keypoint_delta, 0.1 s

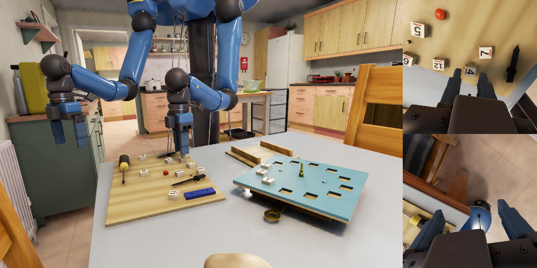R -420 164 651, 0 100 0, -91 0 42, 94. L -75 215 679, 0 100 -1, -53 1 85, 31. Base. Camera 267, -1 24 97, 100 5 0

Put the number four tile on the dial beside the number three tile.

R500500500 L500499500500500500500500500 B500500500
